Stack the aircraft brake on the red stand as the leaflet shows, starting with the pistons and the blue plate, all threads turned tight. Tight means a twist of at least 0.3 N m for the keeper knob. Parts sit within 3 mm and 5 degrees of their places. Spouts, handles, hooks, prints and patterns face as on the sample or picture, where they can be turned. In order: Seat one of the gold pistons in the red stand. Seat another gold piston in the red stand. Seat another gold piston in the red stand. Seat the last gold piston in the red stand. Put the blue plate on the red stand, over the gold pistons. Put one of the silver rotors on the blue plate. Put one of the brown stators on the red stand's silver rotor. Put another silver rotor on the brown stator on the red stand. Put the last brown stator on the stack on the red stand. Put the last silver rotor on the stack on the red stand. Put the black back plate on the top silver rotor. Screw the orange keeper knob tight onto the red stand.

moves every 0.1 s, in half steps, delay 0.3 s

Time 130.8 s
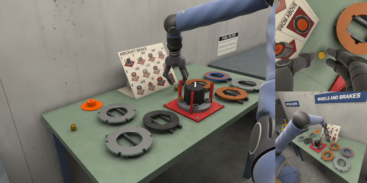C525 R546620539510597522592499462025t500476677i515523678m485523678e625503461

R502506498
hold
hold
hold
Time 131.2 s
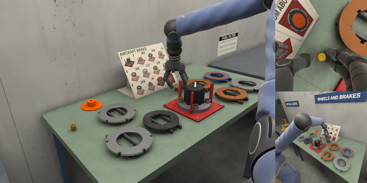C525 R546625539510597522592499462025t500476677i515523678m485523678e625506463

hold
Rt500504500i500496500m500496500
Rt500505500i500495500m500495500
Rt500505500i500495500
Rt500505500i500495500m500495500
Rt500505500i500495500m500495500
Rt500502500i500495500m500495500
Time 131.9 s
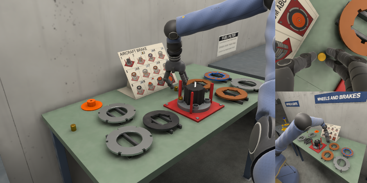C525 R545625539510597522592499462022t500477677i515522678m485522678e625506464

Ri500499500m500499500
Rt500506497i500497498m500497498
Rt500511495i500494497m500494497
Rt500513494i500492496m500491496
